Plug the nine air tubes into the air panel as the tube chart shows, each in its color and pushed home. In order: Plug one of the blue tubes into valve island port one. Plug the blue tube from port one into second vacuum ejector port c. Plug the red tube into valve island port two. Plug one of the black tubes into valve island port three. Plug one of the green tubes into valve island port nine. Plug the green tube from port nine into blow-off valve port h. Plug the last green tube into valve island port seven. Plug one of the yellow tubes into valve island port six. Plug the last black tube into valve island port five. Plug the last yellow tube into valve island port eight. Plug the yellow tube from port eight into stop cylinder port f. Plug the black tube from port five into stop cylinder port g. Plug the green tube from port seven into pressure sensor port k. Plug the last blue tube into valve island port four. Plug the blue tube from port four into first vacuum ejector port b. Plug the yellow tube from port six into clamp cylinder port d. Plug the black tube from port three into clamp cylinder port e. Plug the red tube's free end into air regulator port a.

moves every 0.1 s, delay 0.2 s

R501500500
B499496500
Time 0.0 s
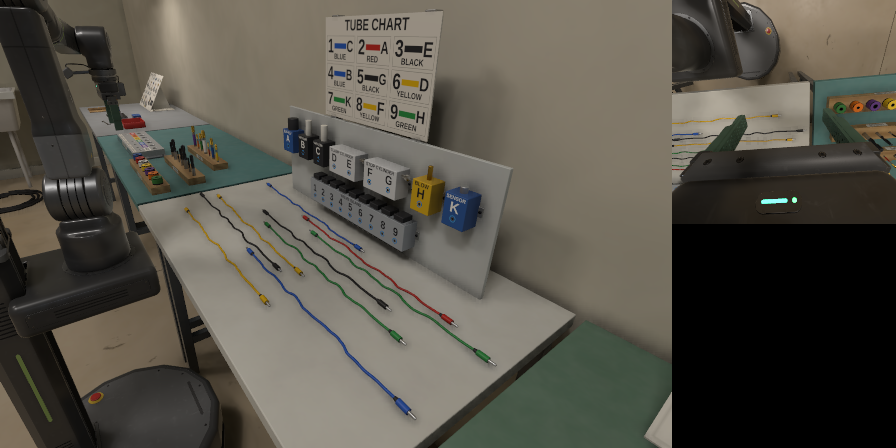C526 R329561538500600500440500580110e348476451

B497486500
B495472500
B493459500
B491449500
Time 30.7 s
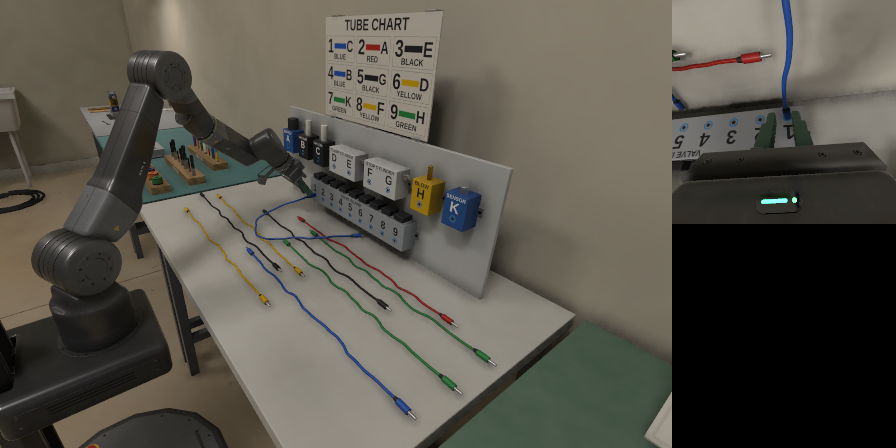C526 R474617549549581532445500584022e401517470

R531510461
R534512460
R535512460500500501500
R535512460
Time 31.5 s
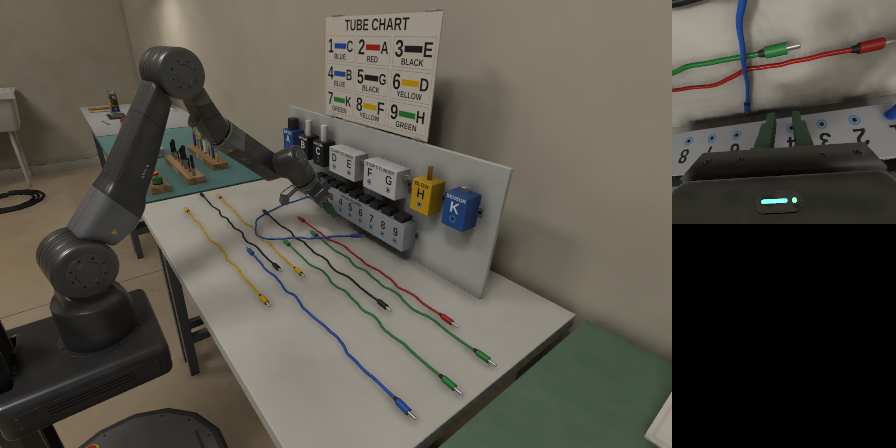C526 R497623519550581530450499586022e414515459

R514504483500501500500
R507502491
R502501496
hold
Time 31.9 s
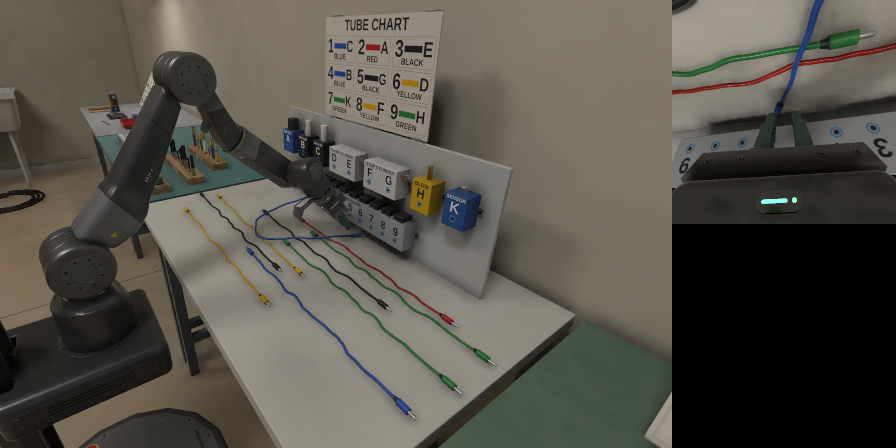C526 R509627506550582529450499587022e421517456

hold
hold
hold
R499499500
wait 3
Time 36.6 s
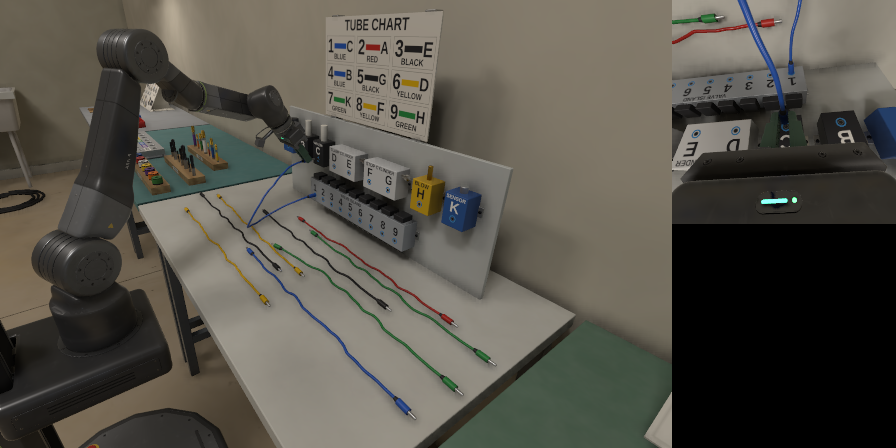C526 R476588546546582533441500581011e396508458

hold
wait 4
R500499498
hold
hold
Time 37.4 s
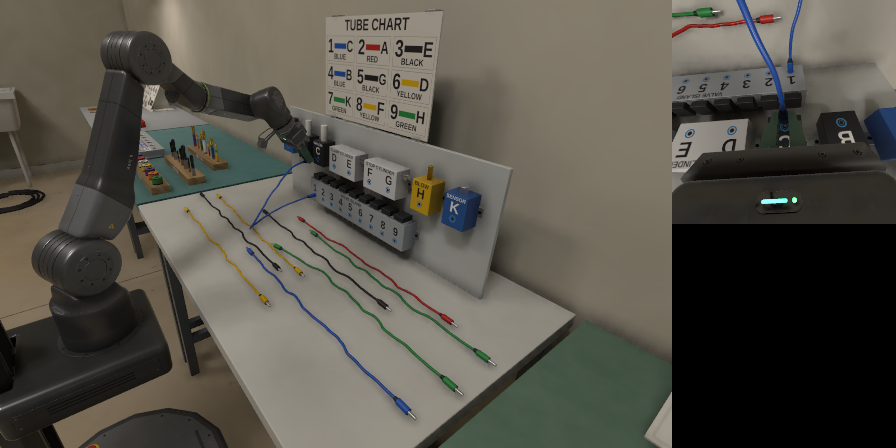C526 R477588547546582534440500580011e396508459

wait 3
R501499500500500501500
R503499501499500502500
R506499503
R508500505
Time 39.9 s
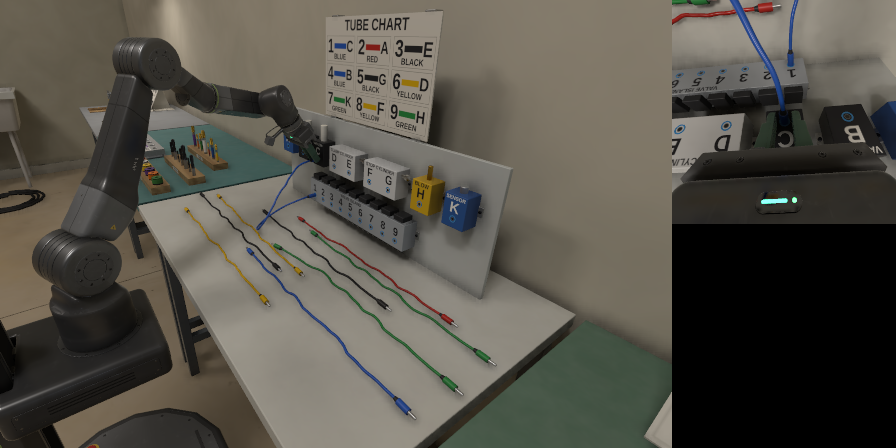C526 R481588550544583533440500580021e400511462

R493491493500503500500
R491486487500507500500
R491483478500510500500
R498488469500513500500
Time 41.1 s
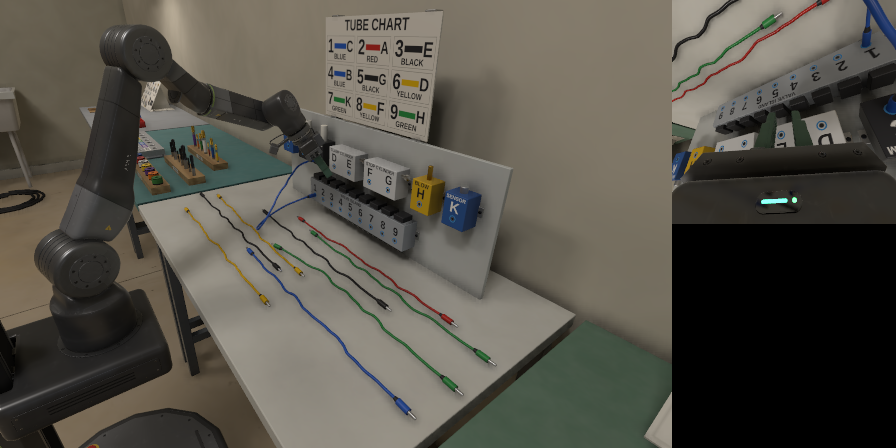C526 R495590514554583511481500598021e401506451

R530516453500514499500
R530516453500514499500
R530515453500515499500
R530515453500515500500
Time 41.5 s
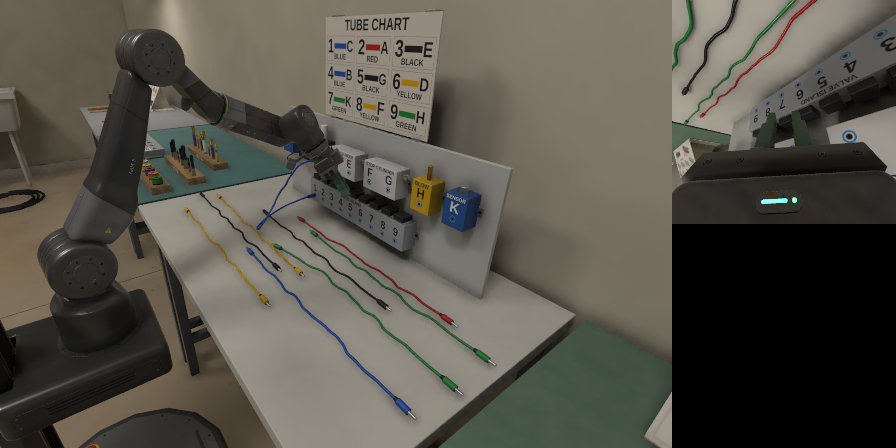C526 R510597494556583499502500600021e408508448

R530515453499515500500
R530515454499515499500
R529516454500515499500
R529515453500515499500
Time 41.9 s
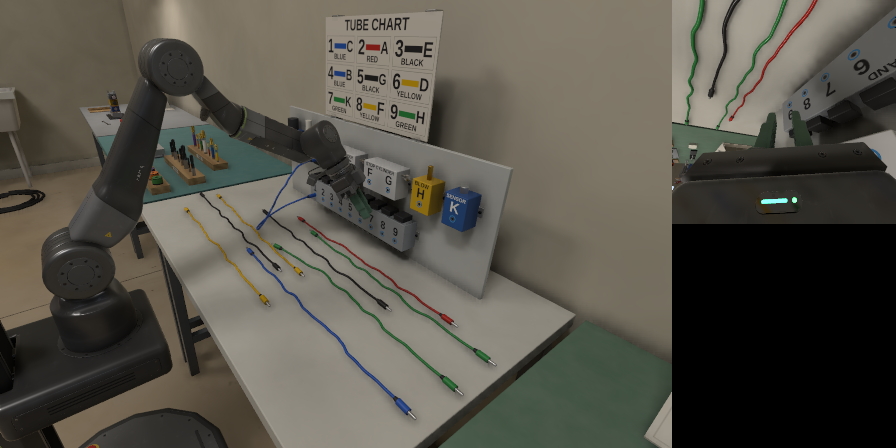C526 R523604474554583486525500597021e418511446

R529515453500515499500
R529516454499514500500
R529516454499514500500
R529515454500515499500
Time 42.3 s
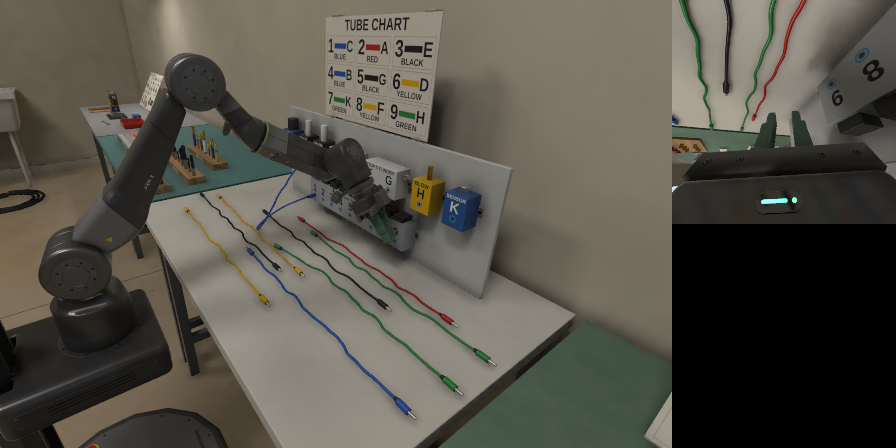C526 R537612454550583474546500589021e430518443

R529515454500515499500
R528515454499514499500
R528515455499514499500
R527514457500514499500
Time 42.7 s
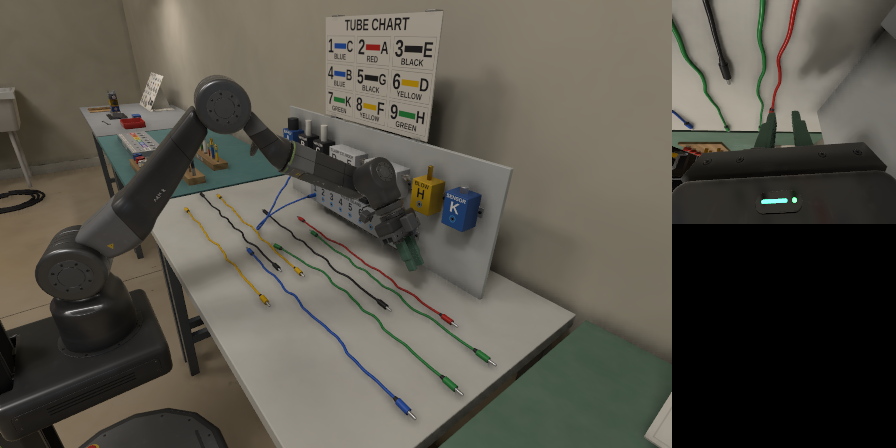C526 R550619434543583464564500577021e443527439

R524513462500512500500
R518510471499509500500
R511506481499506499500
R505502490500504499500
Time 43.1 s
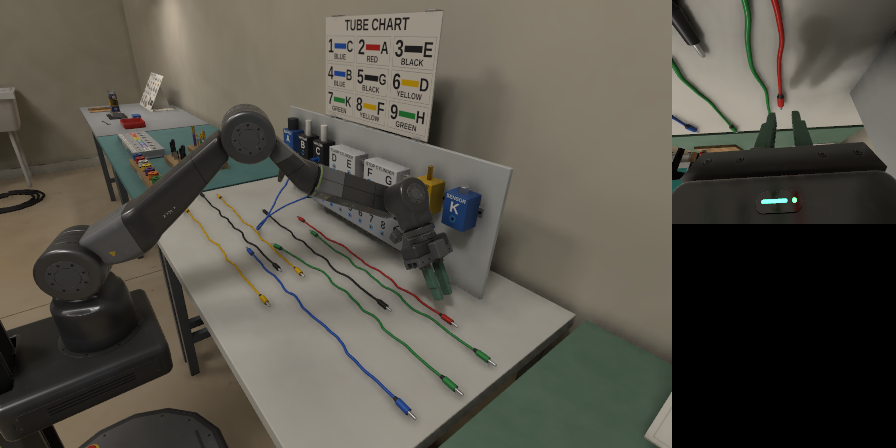C526 R562625417536582456578500563021e456540434

hold
hold
hold
hold
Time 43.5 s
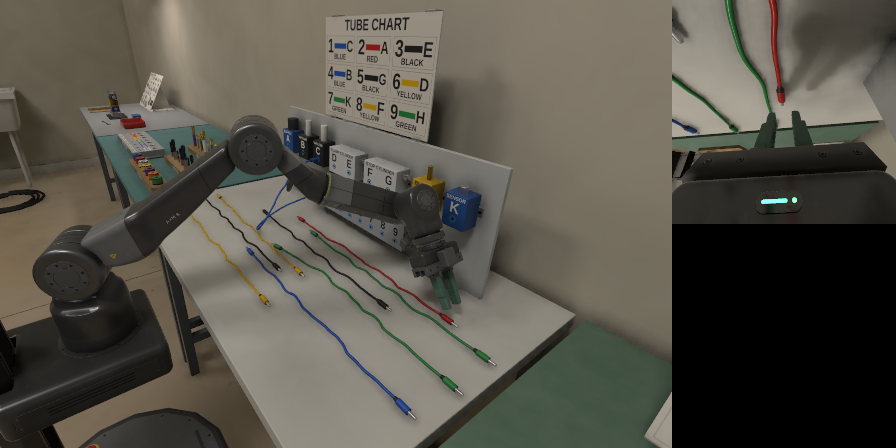C526 R565627413534582454581500559021e460545432

hold
R498498501
R498498502
hold
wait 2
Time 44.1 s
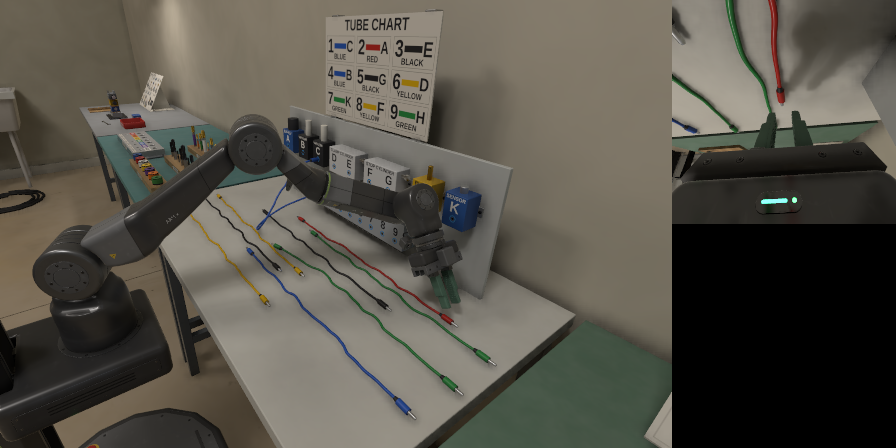C526 R564626413534582454581500559021e460545432

R498506499500500500497
R497513498
R497518499499500500500
R498519500
R498515500
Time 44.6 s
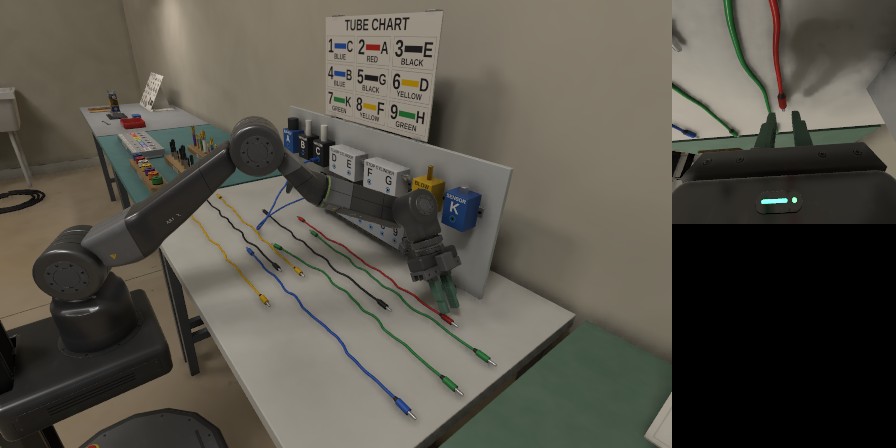C526 R564630413534582454581500559021e460546432

R499508499
R499503500
hold
hold
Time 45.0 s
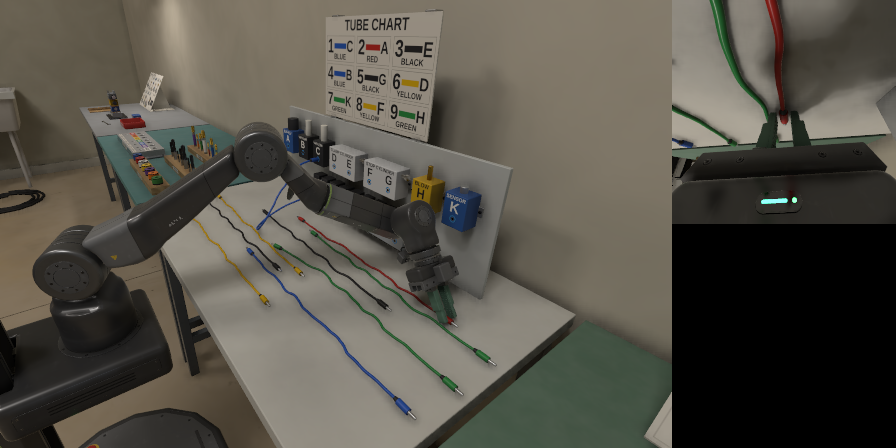C526 R564636413534582453581500559018e462548432

R498499500500500500481
hold
hold
hold
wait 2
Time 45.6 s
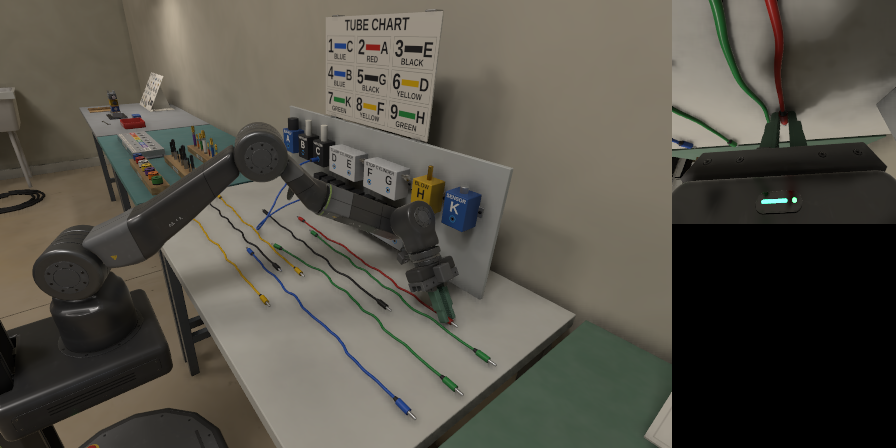C526 R564636413534582453581500559011e462548432

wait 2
R499491501500498500500
R498483503500495500500
R492477511500491499500
R486476521500488499500
R478481532500487500500
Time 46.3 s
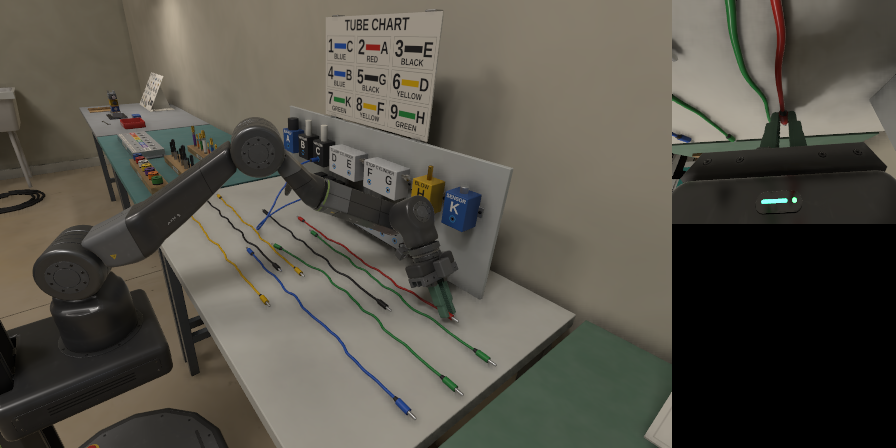C526 R563632414536582455578500563011e460546432

R471489541500486501500
R468492545500486500500
R468492546501486500500
R468493545501485500500
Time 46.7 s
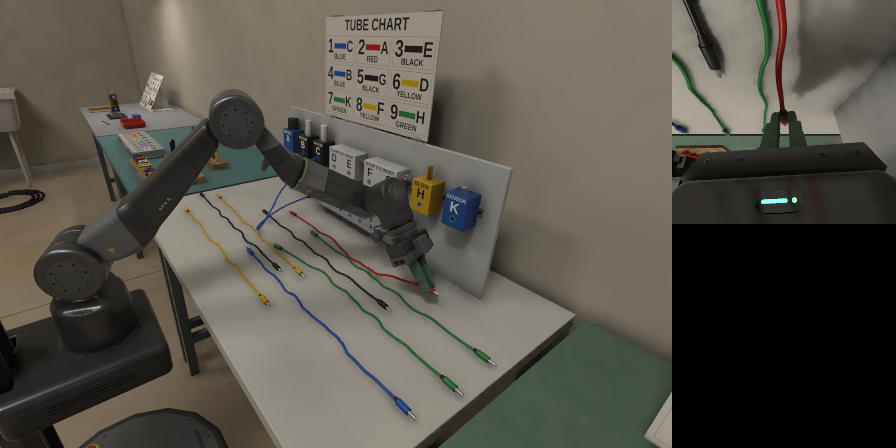C526 R553626429545582463563501578011e450533436

R468493545500485500500
R467493546500485501500
R467493546500485501500
R467494546501486500500
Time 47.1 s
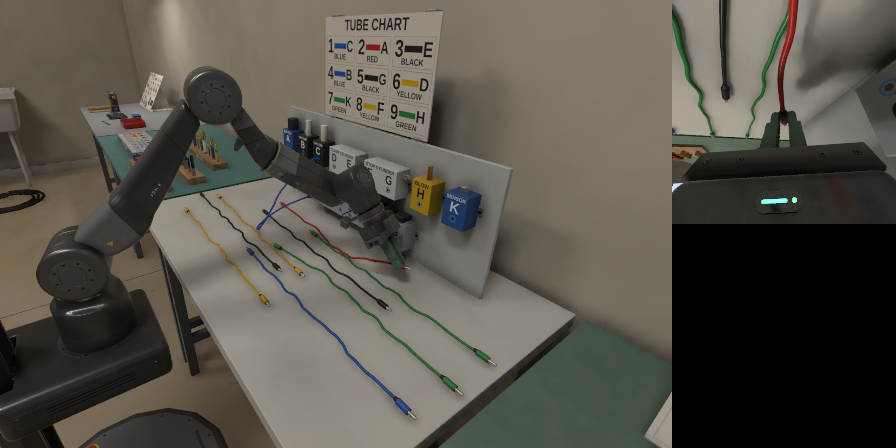C526 R539623448552581474545500590011e439523441

R467495546501486500500
R467495546500485500500
R467495545500485500500
R467496545500486501500
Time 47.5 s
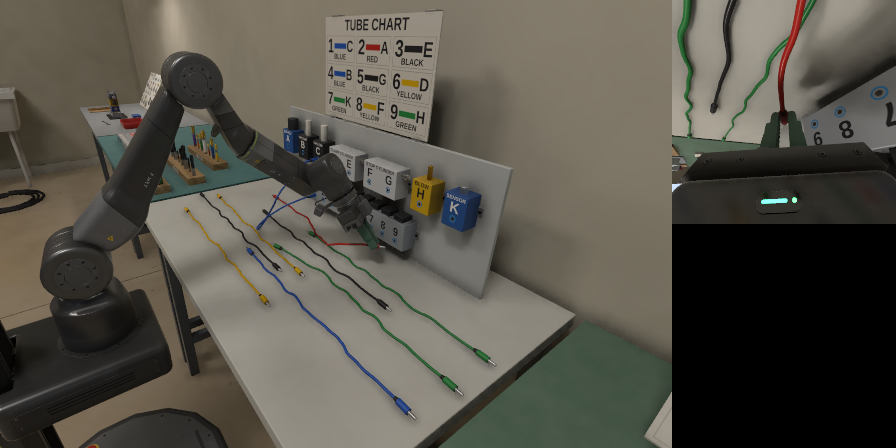C526 R525620468556582486524500597011e428517446

R467497546501485501500
R467498546501485500500
R467498545500485500500
R467498546500485500500
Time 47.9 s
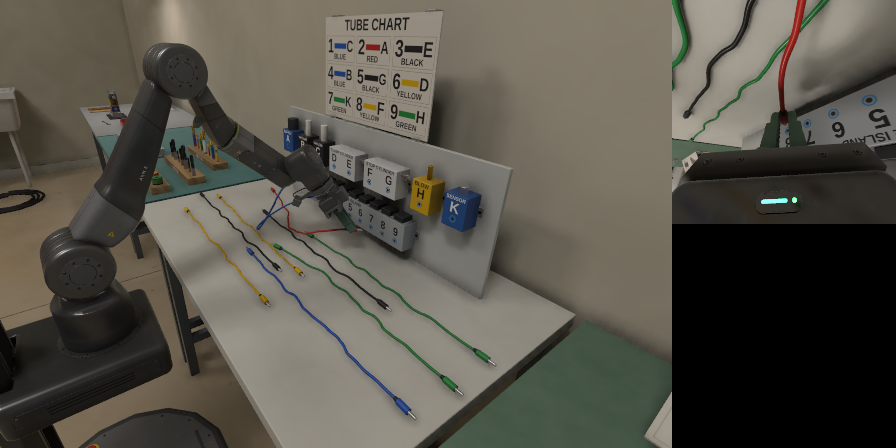C526 R511619488558582499502500600011e418513451

R467499546501485500500
R466499545501485500500
R466499545500486501500
R466498545500486501500
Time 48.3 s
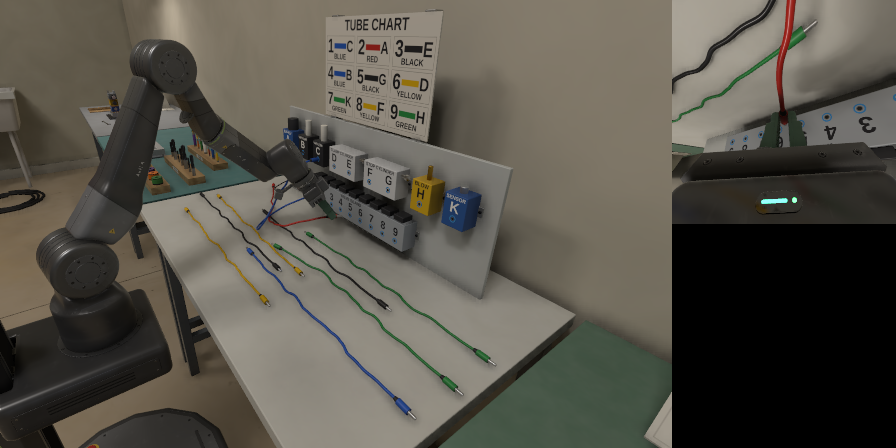C526 R496619508557581512479500598011e411512456

R468499545500485500500
R474501541501485500500
R482503536501486500500
R494505527500487500500
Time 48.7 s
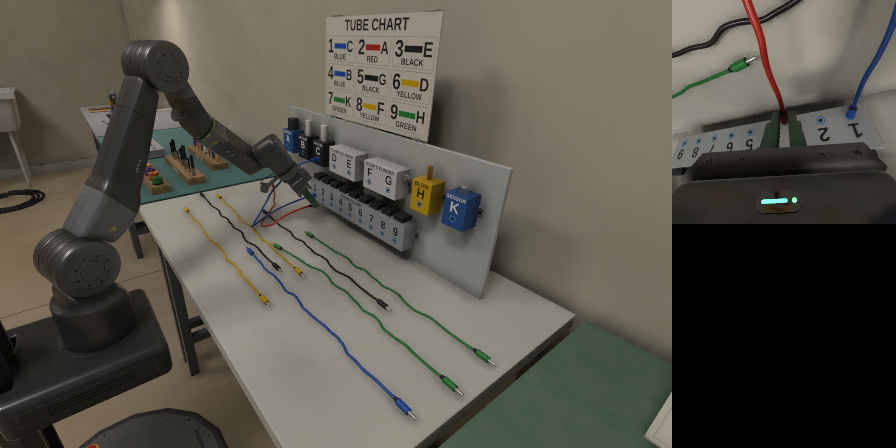C526 R482619528553582523459501591011e404512461

R503506520500488500500
R507505512500491500500
R506503506500495500500
R503501502500498500500
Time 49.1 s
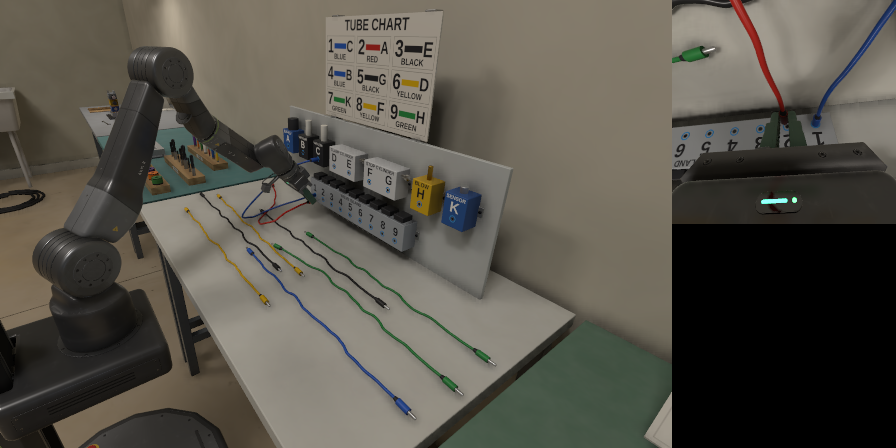C526 R480621539547582533442500582011e404515466

R501500500
R500499499500500500500
hold
hold
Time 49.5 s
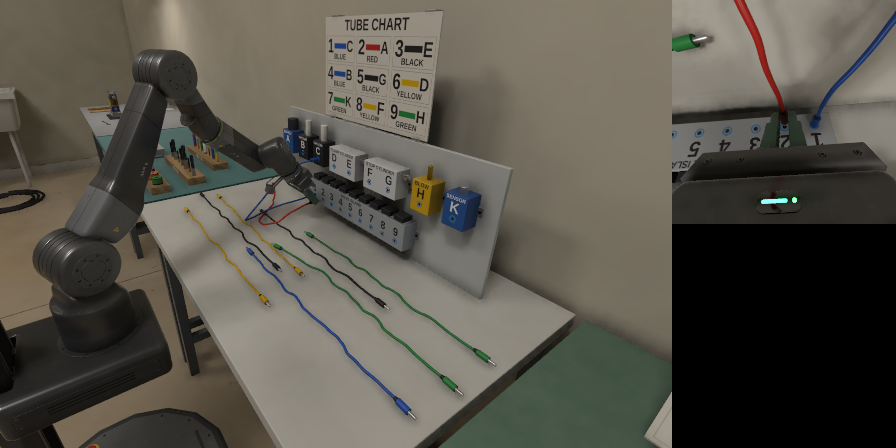C526 R481622541546582535439500580011e406517467

hold
hold
hold
hold
hold
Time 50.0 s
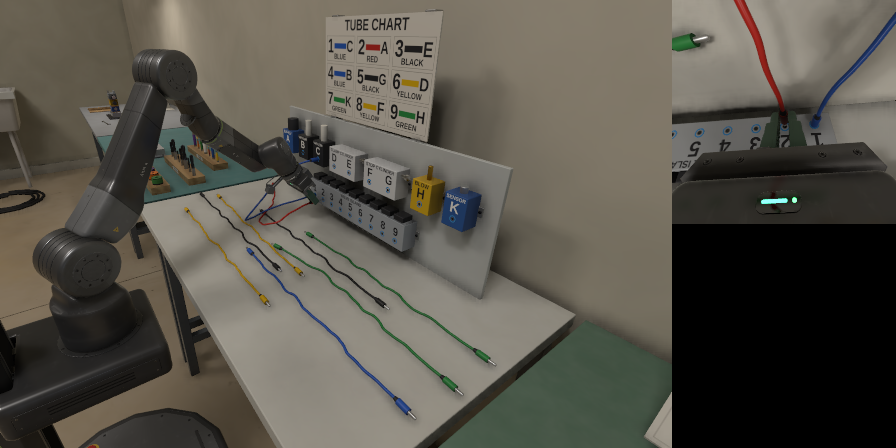C526 R481622541546582535439500579011e406517467

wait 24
R501500501
R504500502500501500500
R507500504
R508499505
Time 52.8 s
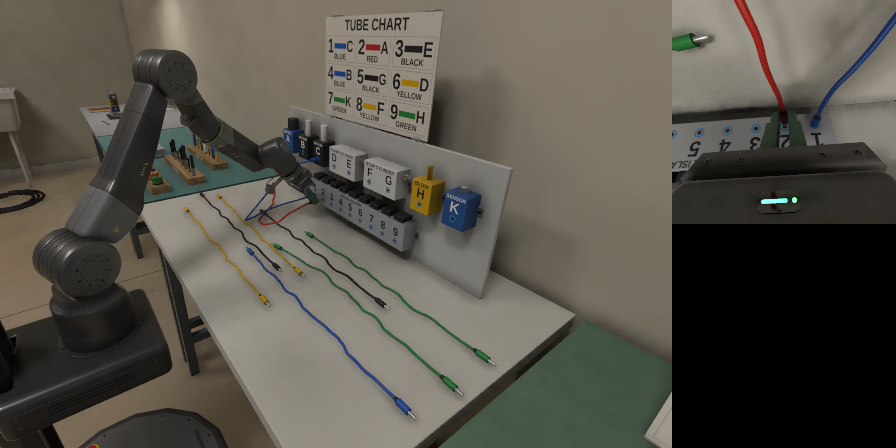C526 R481622541546582535439500579011e406517467

R509499505
R510499507
R510499507
R510499508501500498500
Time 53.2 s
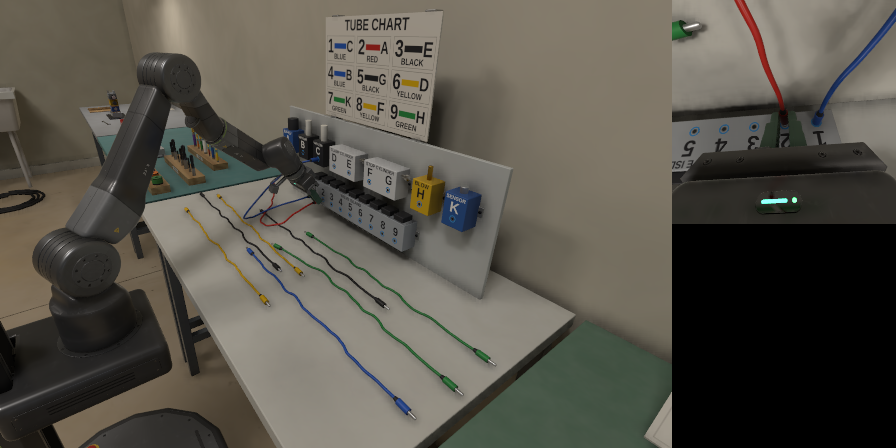C526 R484622543546582535440500580011e408519469

hold
hold
R502500501
R499500499
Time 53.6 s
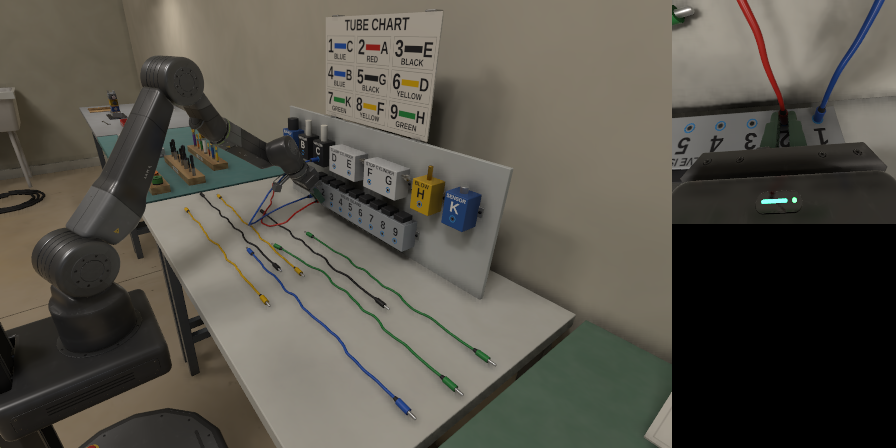C526 R486622544546582534440501580011e408520470

R498500498
hold
hold
R499499499500500500511
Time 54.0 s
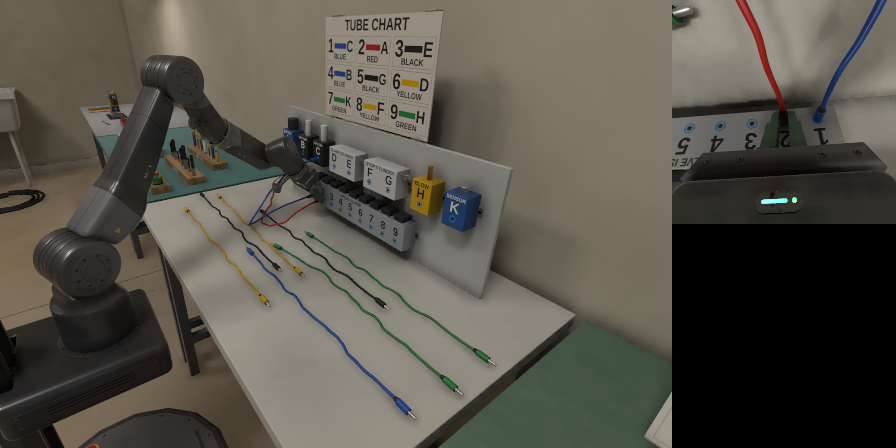C526 R486622544547581535440500580011e408520470

hold
hold
hold
hold
hold
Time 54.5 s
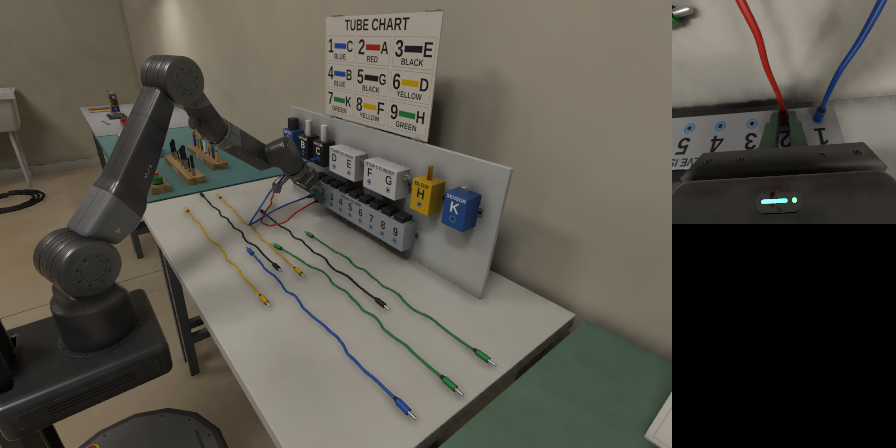C526 R486622544547581535440500580022e408520470

R497497497500502500500
R494491493500504500500
R490485487500506500500
R489481478500510500500
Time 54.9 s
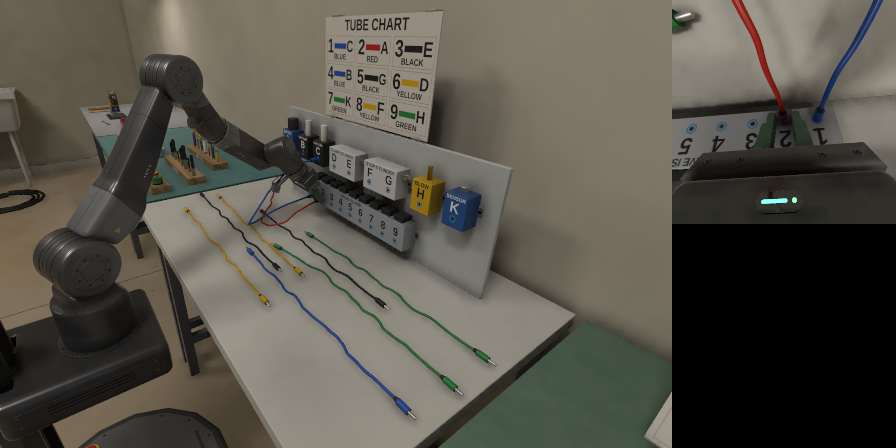C526 R485621543547581534441500581022e408519469

R495484468500514500500
R506491459500517500500
R515498453500518500500
R520503450500519500500
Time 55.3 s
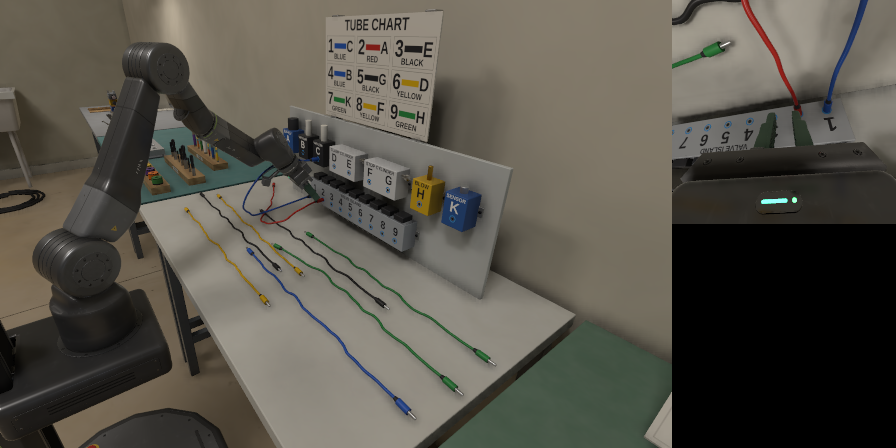C526 R483615533552582525456500590022e403513464

R522505448500519500500
R523506447500519500500
R522505447500519500500
R522505448500519500500
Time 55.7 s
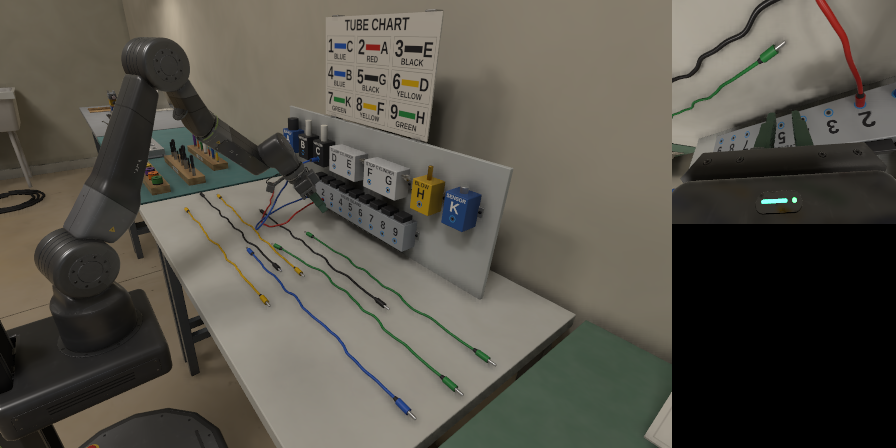C526 R492617511557582510483500598022e406511458

R521505448500519500500
R521506448499519500500
R521505448499519500500
R521505448500520500500
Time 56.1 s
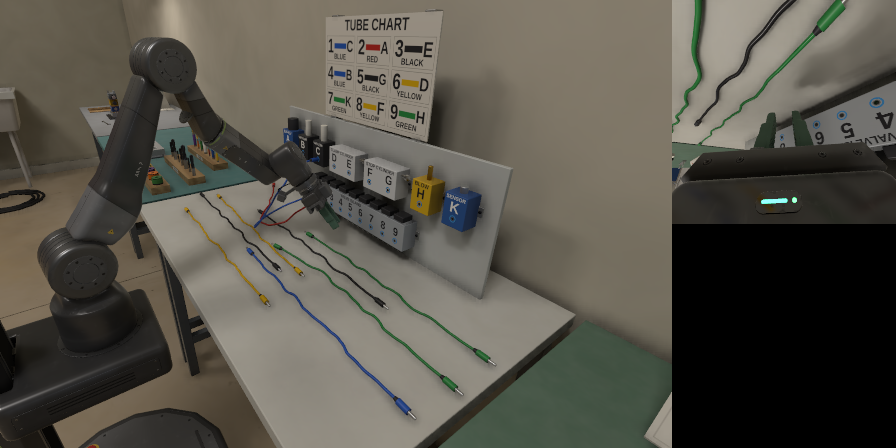C526 R502619489557582494511500599022e412511452

R521505448500520500500
R520505449500519500500
R520505449500519499500
R520505449499519499500
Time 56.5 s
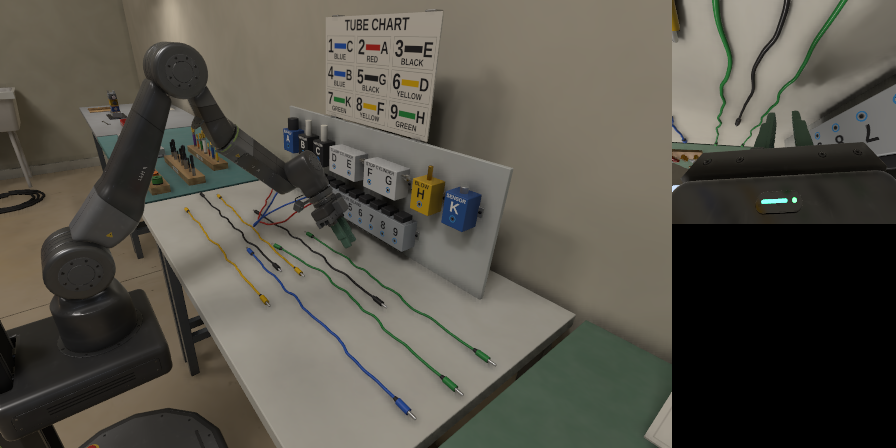C526 R511621469553582479536500593022e420513448

R520505449499519500500
R520505449500519500500
R518504452500518500500
R515504458500516500500
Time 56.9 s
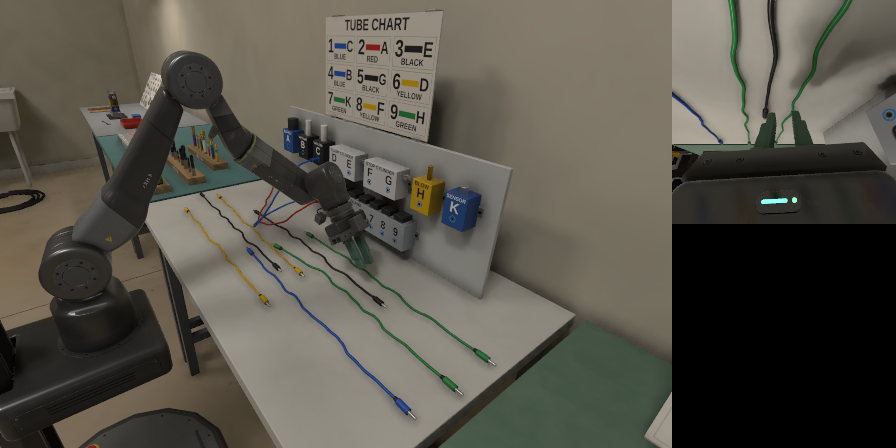C526 R521624444544582463564500577022e429517443

R512503468500512500500
R507502479499508500500
R503500489499504499500
R501499496
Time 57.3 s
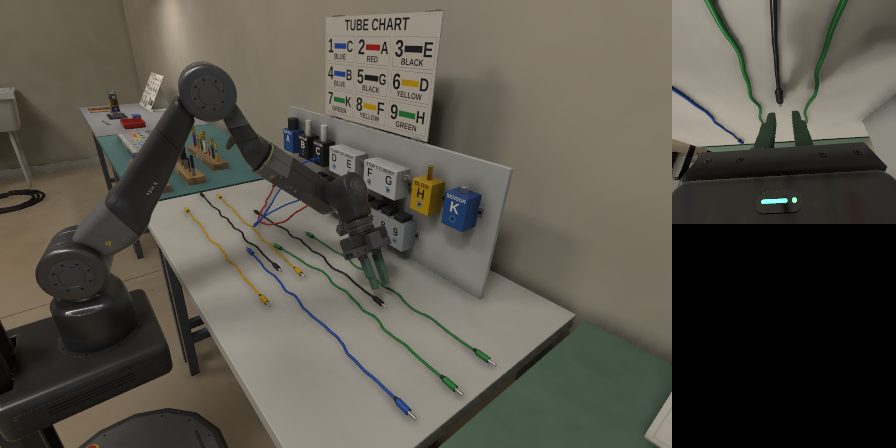C526 R528626428535582455579500561022e437521438

R499499499500500500500
hold
hold
R497505502
